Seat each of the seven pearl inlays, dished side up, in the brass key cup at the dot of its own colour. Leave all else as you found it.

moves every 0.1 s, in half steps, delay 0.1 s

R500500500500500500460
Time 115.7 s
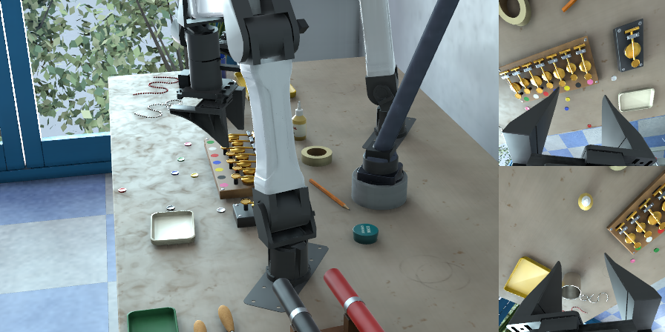C525 R507647671499600500461499408075 L489651596501600501459501409075

R490502495500502502460 L495500494500502500500
R475506486500504504460 L491500487502506502500
R452514474501504508473 L483500467502508502500
R430522460501500514500 L477498446502512502500
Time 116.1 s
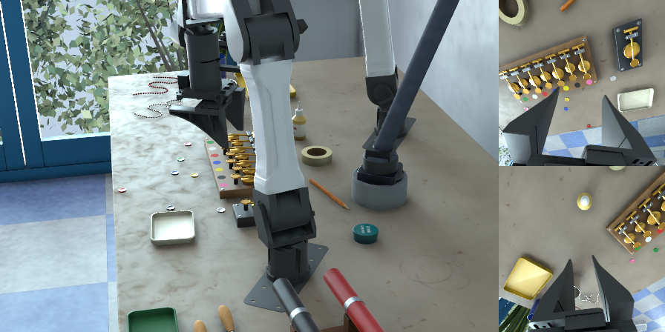C525 R505648669499600499462499408028 L489651594501600501459501409075

R413528449502490518500 L471498424502512500500
R405530442504476524500 L468498406
R405530442504468526500 L469500402500510500500
R411526447506464528500 L472500410500508498500
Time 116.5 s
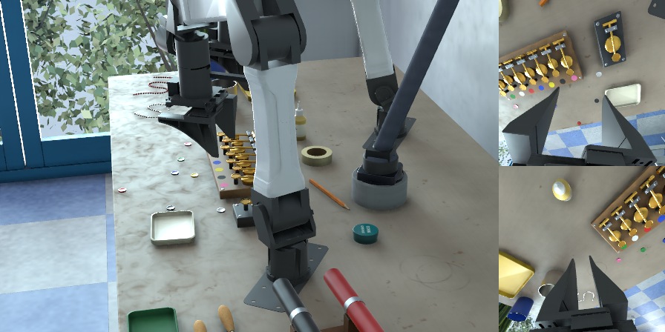C525 R494652660492600500470497405026 L484651581500600501458501409075

R420526453506462528500 L477500426500504498500
R430526458506462526500 L483498443500502498500
R434524460506462526500 L490498459500500498500
R436524459506462526500 L494498472500500498500
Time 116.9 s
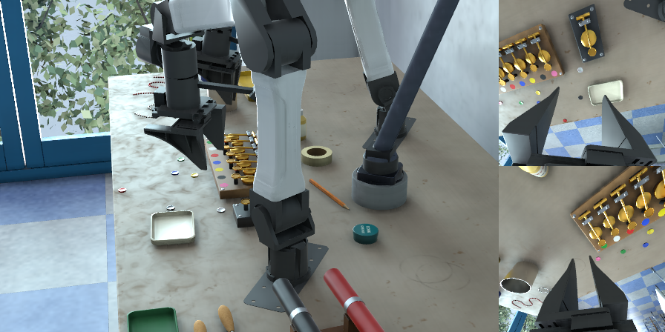C525 R484656652480598499490497401026 L481650571501600500459501409075

R434522460506462528500 L499498484500500498500
R432522458504460528500
R430520456504460528500 L502498496
R428520452502460528500
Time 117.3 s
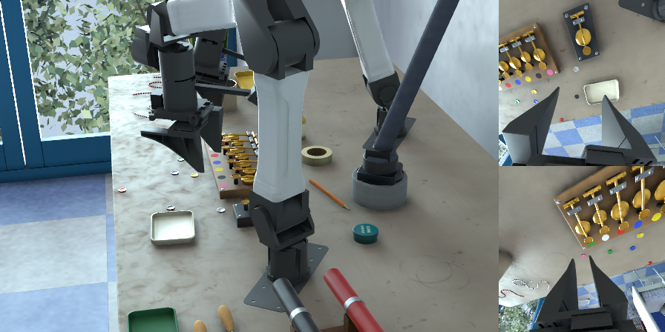C525 R477659646471596496506498400026 L480650569501600500459500409075

R423522446502462528500
R421522441500462528500
R420526437500466526500
R422530436500472522500
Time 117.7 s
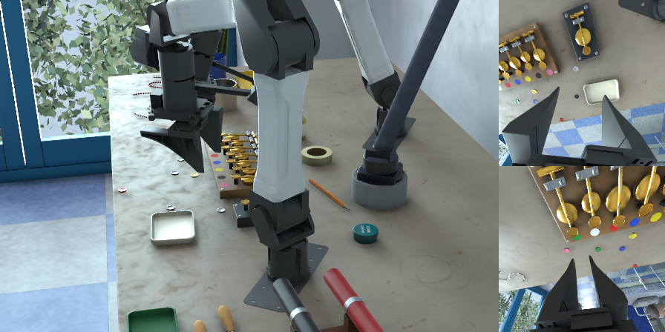C525 R468663638463592492523501403026 L480650569501600500459500409075

R433536444
R450538454
R469538469501494506500
R488534483502498500500
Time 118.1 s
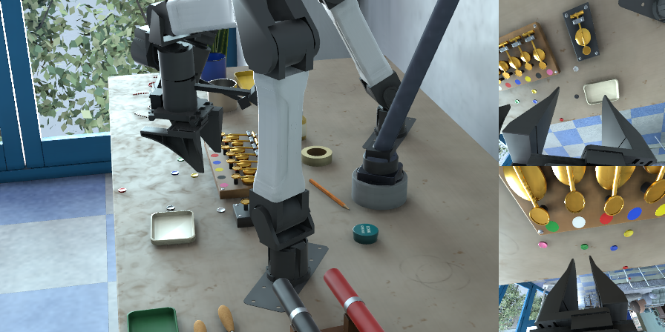C525 R461669630459591489531502405026 L480650569501600500459500409075

R495524492
R498516498502500500500
hold
hold
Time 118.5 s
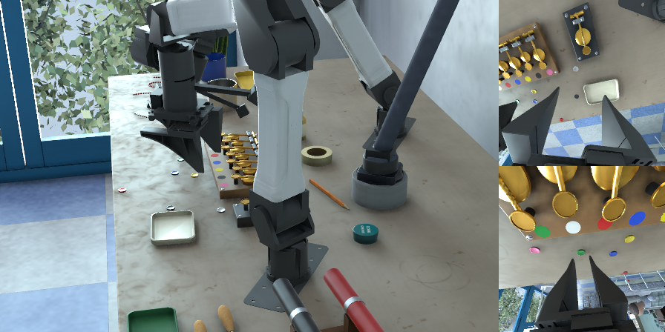C525 R461672629460591489531502405026 L480650569501600500459500409075

hold
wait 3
R492508499
R486512497500500502500
R486518497
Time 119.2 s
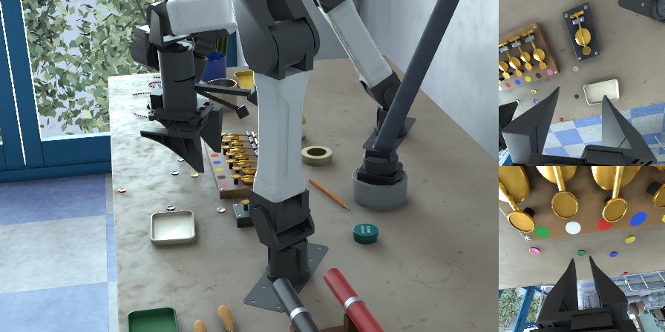C525 R461673629460591489531502405026 L480650569501600500459500409075

R488520497500500502496
R492520499
R496518498
hold
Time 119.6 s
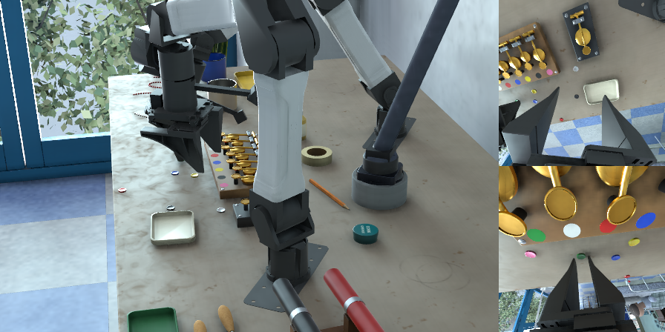C525 R460675629460591489531502405022 L480650569501600500459500409075

hold
R496508500500500502491
hold
R498506502502500500496
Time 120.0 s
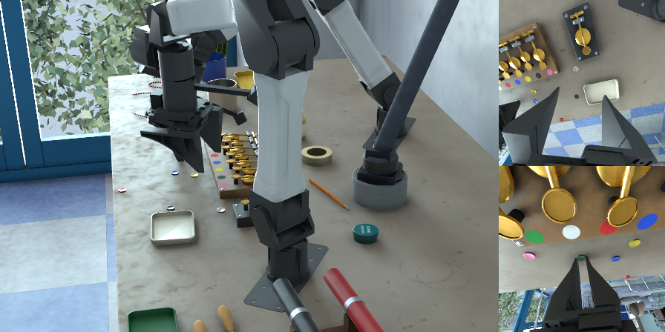C525 R460675629459591489531502405014 L480650569501600500459500409075

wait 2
R517494507503500492500
R535478513505500484500
R558458523508504473500
R577442531509506463500
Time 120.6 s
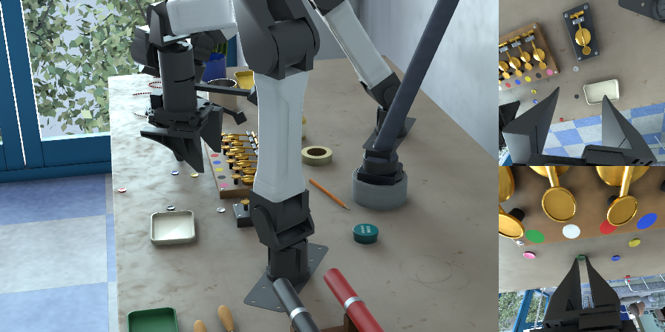C525 R461674629461592489531502405014 L480650569501600500459500409075

R585442537510508457500
R590454540512510451500
R590468540512510451500
R584478539512508451500
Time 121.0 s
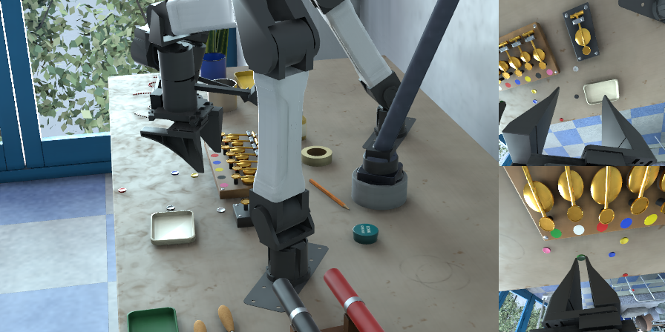C525 R468665633474596493529501404014 L480650569501600500459500409075

R576486542510506457500
R562488543509504465500
R550498540506502477500
R535506533503502490500
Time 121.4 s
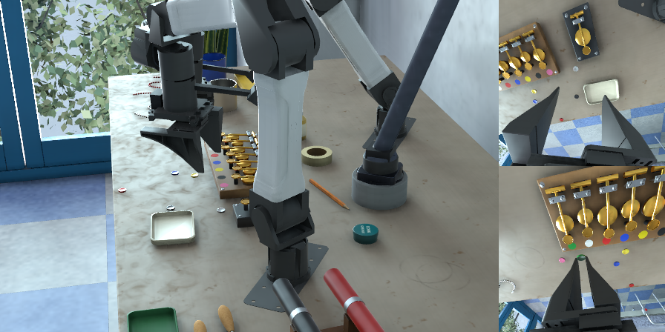C525 R476663639491600498526500403014 L480650569501600500459500409075

R526510524
R516508517500500500500
hold
hold
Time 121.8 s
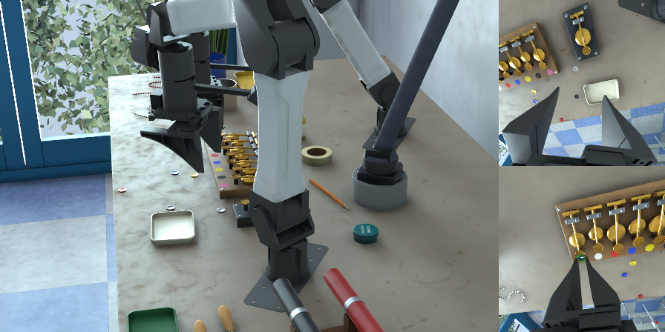C525 R481665643496600499524500403014 L480650569501600500459500409075

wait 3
R498498500500498502500
hold
hold
R496506502
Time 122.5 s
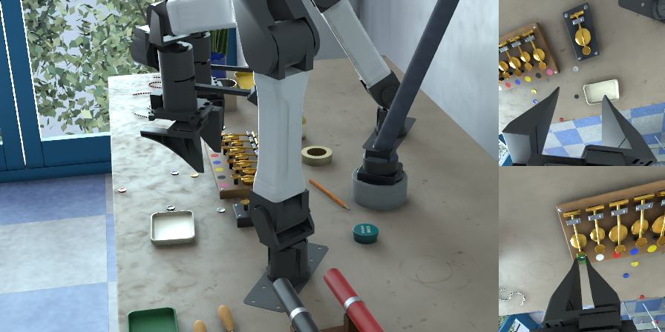C525 R481665643496600499524500403014 L480650569501600500459500409075

R494512503
R494514503
R494514501500498504500
R486512499499498506500
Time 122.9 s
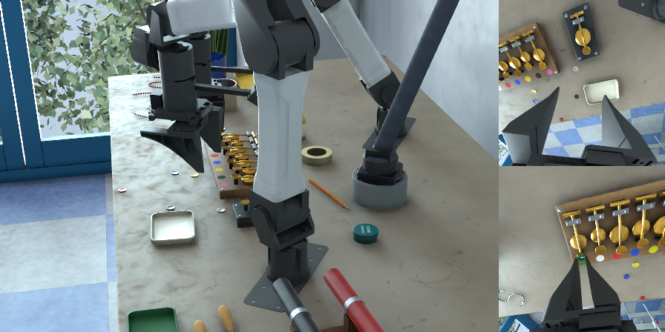C525 R481666643496600499524500403014 L480650569501600500459500409075

R478510498499498510500
R472508496499498512500
R474506496499498512500
R480506498499498510500
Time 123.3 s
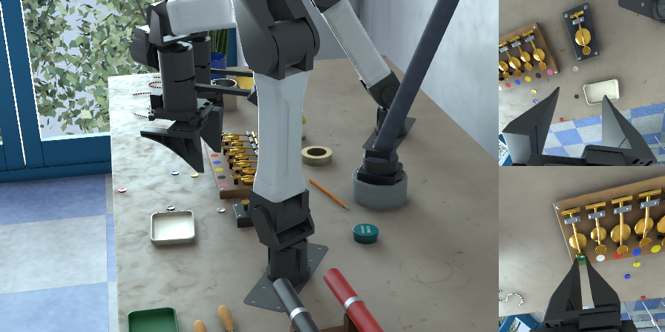C525 R480667642494600499524500403014 L480650569501600500459500409075

R484506499499498506500
R486504499
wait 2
R486504499501498506512
hold
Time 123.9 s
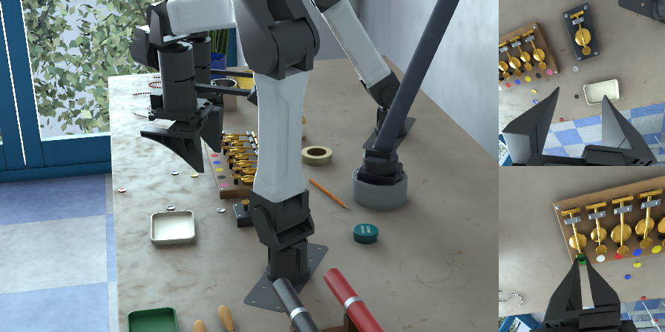C525 R480667642494600499524500403014 L480650569501600500459500409075

hold
hold
hold
hold
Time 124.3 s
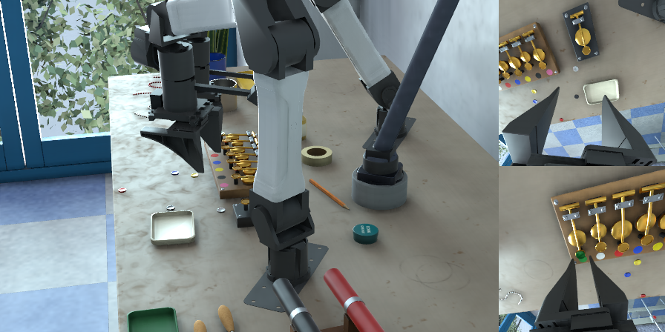C525 R479668642492600498524501403026 L480650569501600500459500409075

R505488506500496500500 L495504516504500502460
R511476511 L485508537506500505460
R526466526500492500500 L473518563509506509460
R546464542498490502500 L463526582511514515476
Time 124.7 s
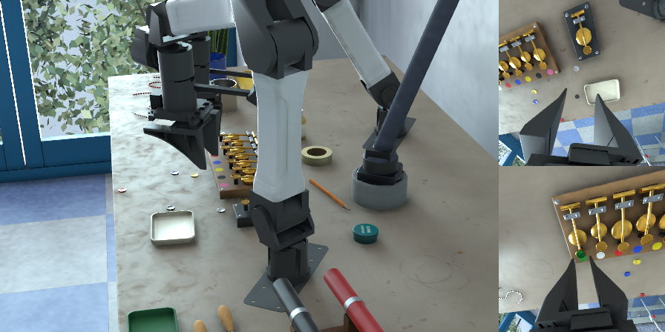C525 R479665643491600498525501403026 L479651572500600501458501409033

R572466562500490500500 L461530586514524519500
R591468576500488498540 L461528582516532521500
R604470583500488496540 L464524573516538523500
R612472589500486496540 L468520567516540523500
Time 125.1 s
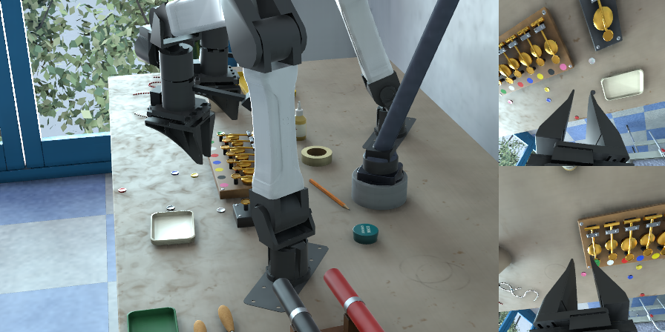C525 R491660654492600498526501404050 L476655583494600507447502415026

R616476590499486494524 L471520561514540521500
R618476592499486494500 L475520554514540521500
R614478590497486494500 L476520552512540521500
R612476589497486494500 L476518552514540521500
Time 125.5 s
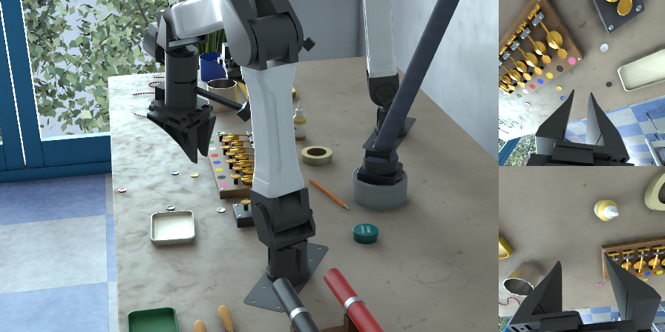C525 R509656668493600499528501404074 L473658591488598514432502426026

R610476587 L477518554514540521500
R606476583 L475516556516540523500
R593480574496490496500 L475516558516538523500
R580484563496494498500 L477518560516540523500
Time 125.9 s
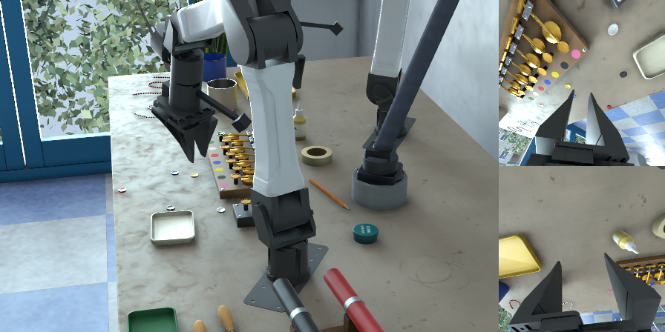C525 R524653682494600499527501404074 L472661597483596522420500440026

R560488549498496500500 L478520566518540521500
R545490534498498500500 L480522570518538521500
R530494523498500500500 L482528574518536519500
R519496514498502500500 L484532576515532515500
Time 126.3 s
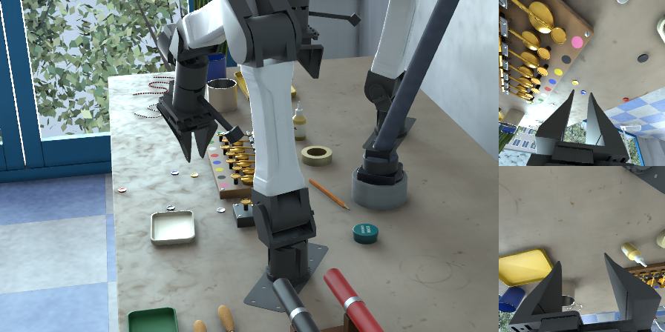C525 R532651690494600499525501403074 L470664605480593531411497454026

L488536567
L491534553509516507500
L497530534504510504500
L501526516500506500500
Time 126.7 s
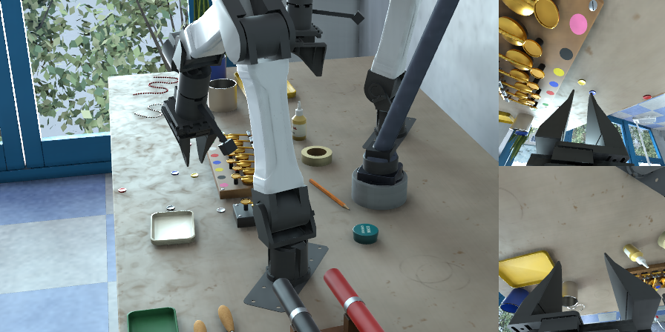C525 R533651691493600499524501403074 L469670612480591535408495462026

L505520506
L504512502
hold
hold
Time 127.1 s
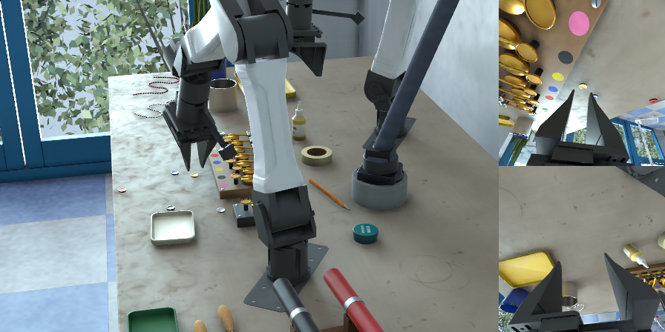C525 R533651691493600499524501403074 L469672612481592535407494463026

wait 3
L497508508502502500500
L491514511502500500500
L491522511
L495522510502500500496
L497520508
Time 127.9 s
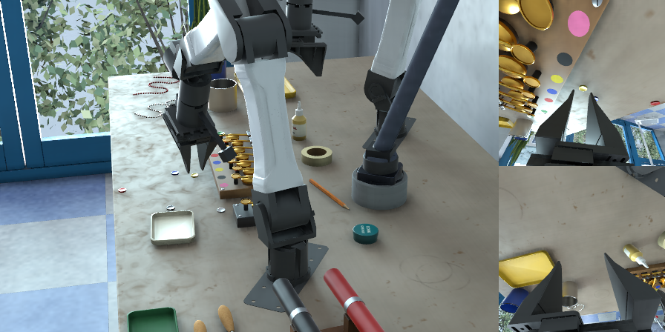C525 R533651691493600499524501403074 L469674613481592534408495462026

L499516506
L498512504
L498508504502502500500
hold
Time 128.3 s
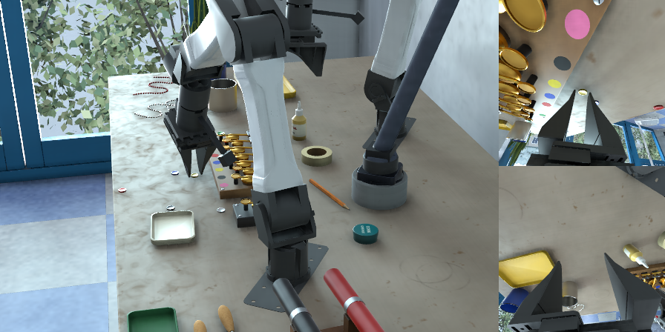C525 R533651691493600499524501403074 L469676613481592534408495462022

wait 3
L498506504502502500490
hold
L503506506
L504508504502502498497
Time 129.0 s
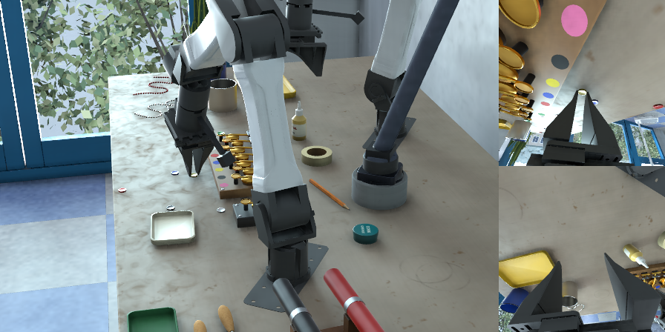C525 R533651691493600499524501403074 L468676613480592535408494462014

L504508502
hold
hold
hold
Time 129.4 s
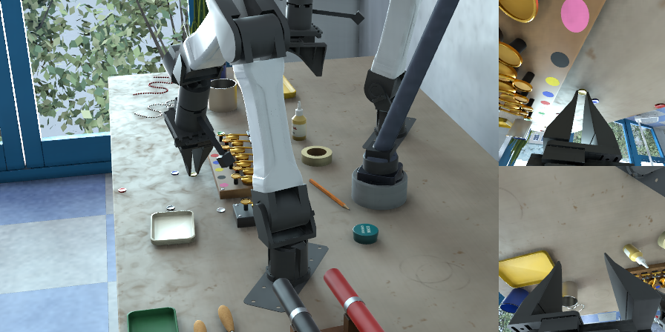C525 R533651691493600499524501403074 L468676614480591536408494462014

L515494483492502495500
L523480470485504491500
L534462455471506488500
L540446446463510487500
L546446450457514486500
R502500498 L548456450453514486500
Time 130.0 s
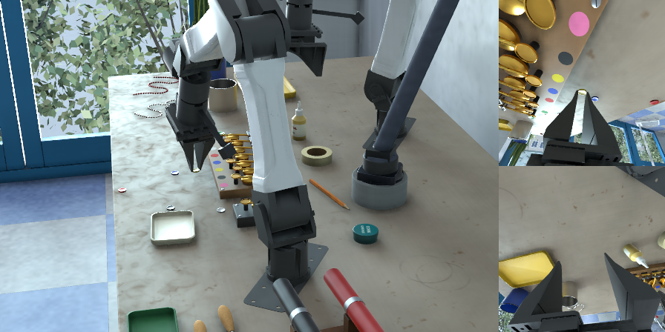C525 R533651691493600499524501403074 L471670612483594530406494465014

L550470453450516484500
L551476459453514486500
L554480469457512486500
L556484479463510489500
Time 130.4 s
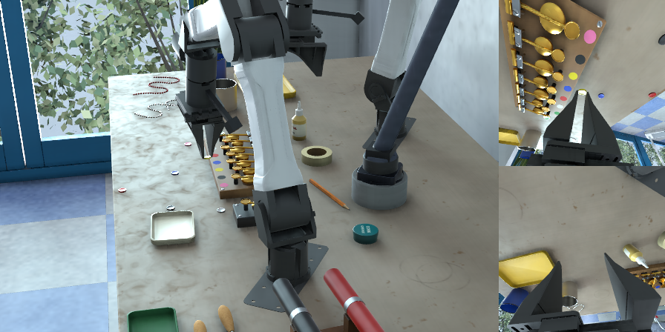C525 R533651691493600499524501403074 L477665611491599514404495473014

L555494487473508492500
L551506492
L536512497490502499500
L520514502496500500500
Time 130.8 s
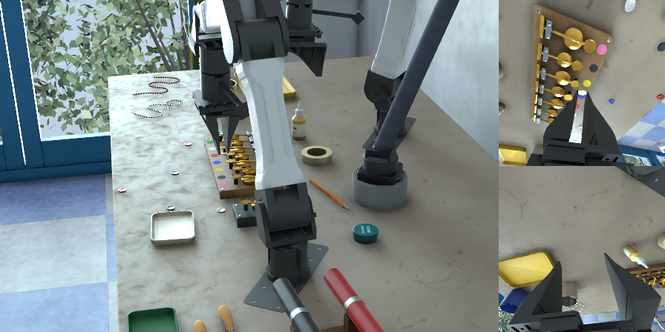C525 R533651691493600499524501403074 L485664610495600503402496479014

L508512503500500502500
hold
hold
hold
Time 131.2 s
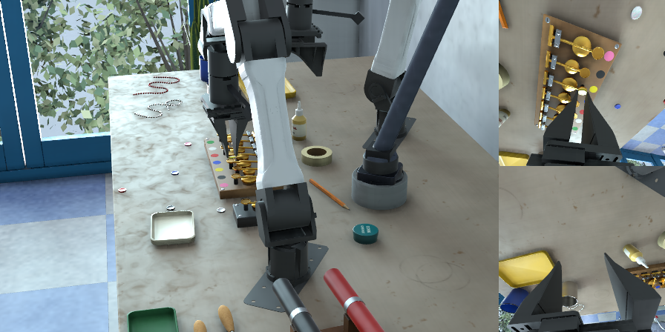C525 R533651691493600499524501403074 L487665610496600502402496480014

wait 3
L494504503
L490508503500496502500
L490512503
L492514505
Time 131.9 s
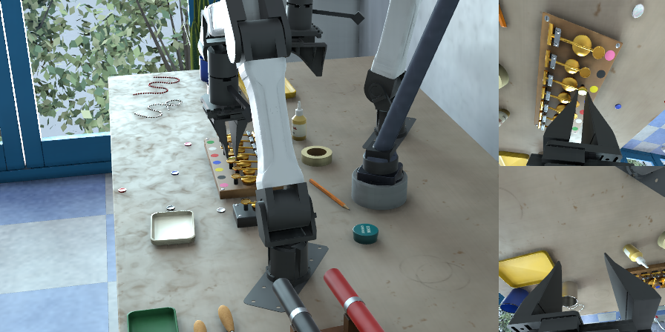C525 R533651691493600499524501403074 L487666611495600502402496479014

L493512511504498504500
L492510519508498503500
L490508523510498505500
L488508527512498505500
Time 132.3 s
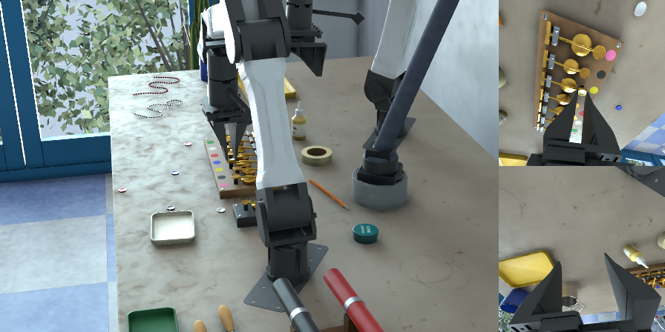C525 R533651691493600499524501403074 L486667611495600503402496479014

L492506519508498503500
L493506515506498503500
L493506513
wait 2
L493506513506498503512
hold
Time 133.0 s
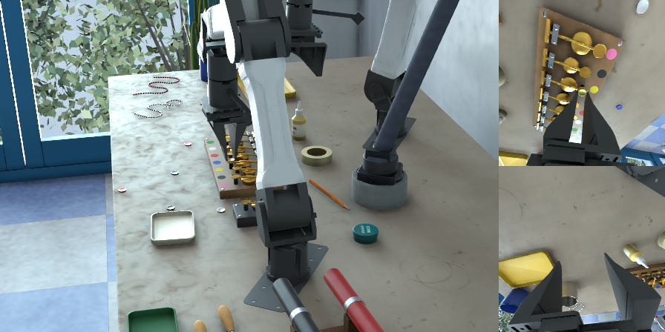C525 R533651691493600499524501403074 L486667611495600503402496479014

hold
hold
hold
hold
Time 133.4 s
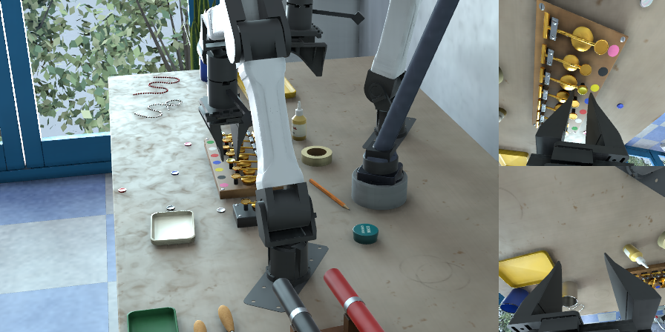C525 R533651691493600499524501403074 L486668612494600505402495479026

hold
L494488499500502502500
L486478495502504502500
L467476487510504505500
L448478474517502507500
L434488458525494510500
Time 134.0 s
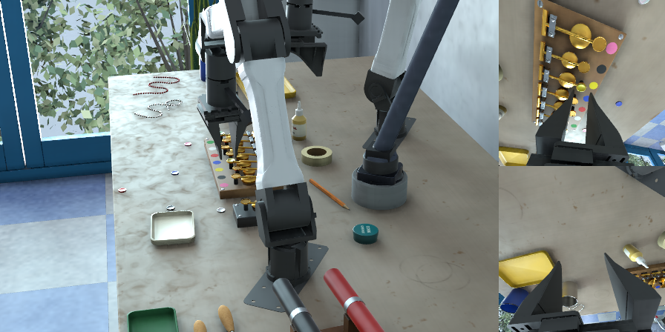C525 R533651691493600499524501403074 L483666611493599508402495479026

L426496452533488511500
L427500448537486513500
L429502450539484513500
L429506448539484513500
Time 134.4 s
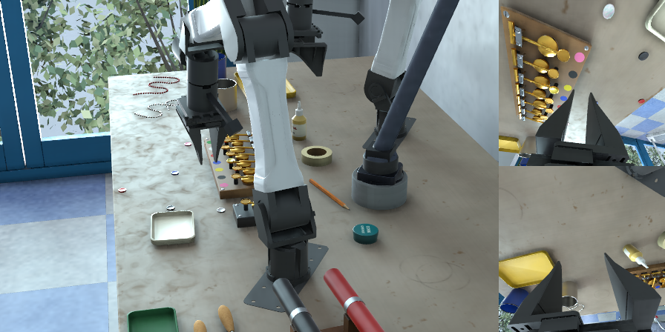C525 R533651691493600499524500403074 L474665600488598517405494470026

L429508444537486513500
L433516442531488511500
L439522443525490510500
L452530452517494507500
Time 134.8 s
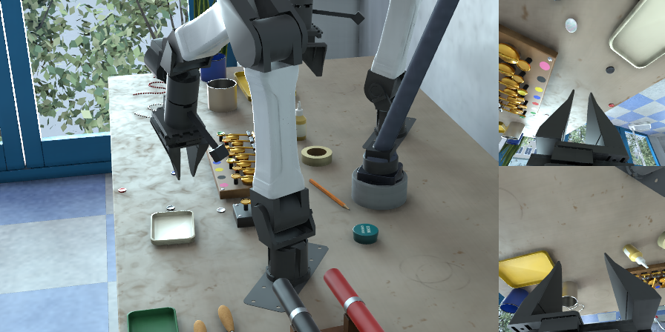C525 R533651691493600499524500403074 L464668587481594528409494459026

L465532463508496503500
L480530478504498502500
L491524487502498500500
L497516494
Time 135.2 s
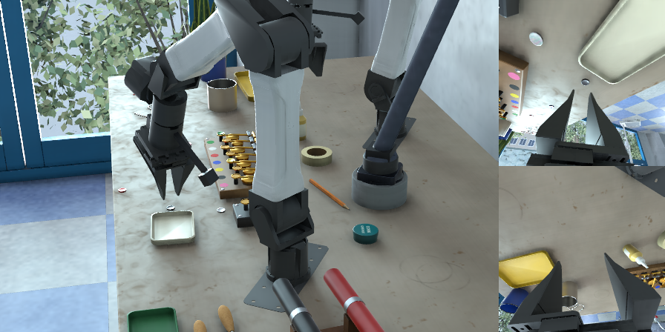C525 R533651691493600499524500403074 L460673580479593529411494454026

L500510500
L498504504502502500500
hold
hold
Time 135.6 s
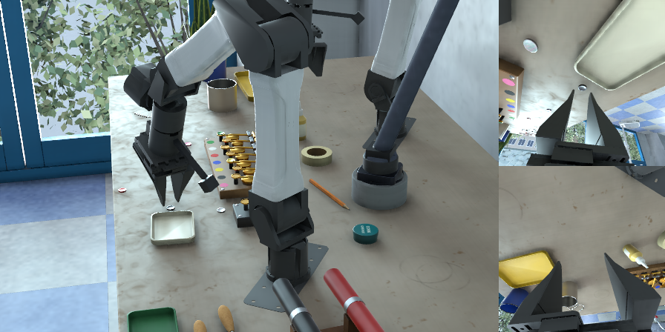C525 R533651691493600499524500403074 L460674579479593529412494454026

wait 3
L499504508
L499510508
L499514510
L499516508502502500496
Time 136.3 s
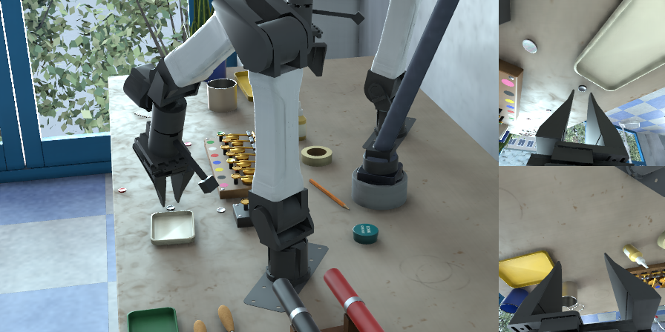C525 R533651691493600499524500403074 L460675579479594529411494454026

L499514506
L499510506
hold
hold
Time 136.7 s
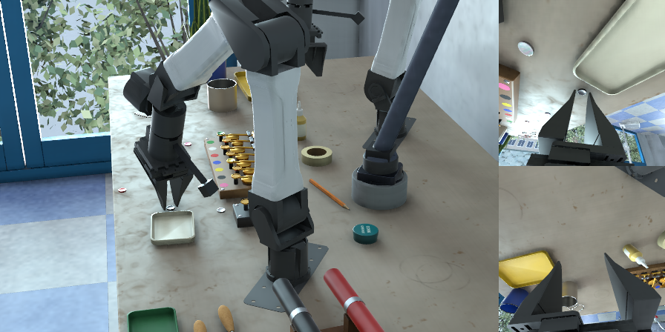C525 R533651691493600499524500403074 L460677579480594528411495454022

hold
hold
L498504504502502500490
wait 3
L503504506502502500497
hold
hold
L513490491495498494500
